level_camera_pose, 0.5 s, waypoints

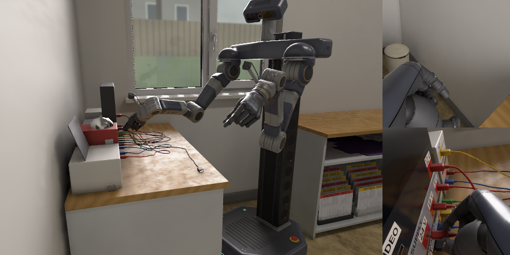R -336 314 1256, -71 70 -6, -8 -1 100, 0, tips 6 37 123, 16 58 126, 6 45 63, -10 43 55, -22 42 51. L 115 180 824, -73 68 6, 9 1 100, 18, tips 15 -24 124, 15 -71 125, 6 -43 74, -10 -40 66, -21 -39 60. Base. Camera 1175, 0 23 97, 100 0 0
R416579564429570494492499600000t500500500i500500500m500500500r500500500l500500500 L529545456427568506509501600018t500500500i500500500m500500500r500500500l500500500 B500500500

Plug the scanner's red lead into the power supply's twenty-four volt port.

R416579563427566482477500597001t510515496i503483494l501499500 L529545456427568506509501600019r500500499
